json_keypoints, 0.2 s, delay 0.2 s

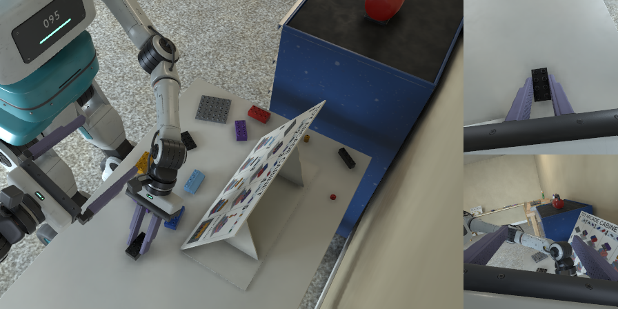R 456 -199 1127, 11 99 -7, 92 -13 -37, 128. L 502 -228 793, -4 -57 -82, -100 7 0, 30. Base. Camera 893 -520 1824, -26 51 -82, 86 50 4
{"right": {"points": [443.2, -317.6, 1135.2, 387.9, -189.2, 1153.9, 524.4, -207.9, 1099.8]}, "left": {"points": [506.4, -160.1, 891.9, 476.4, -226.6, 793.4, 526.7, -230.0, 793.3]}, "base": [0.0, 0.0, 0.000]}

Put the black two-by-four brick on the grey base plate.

{"right": {"points": [443.1, -317.4, 1135.5, 387.9, -189.1, 1154.2, 524.4, -207.8, 1100.1]}, "left": {"points": [506.4, -160.5, 910.9, 491.6, -228.0, 812.3, 511.5, -229.3, 812.2]}}
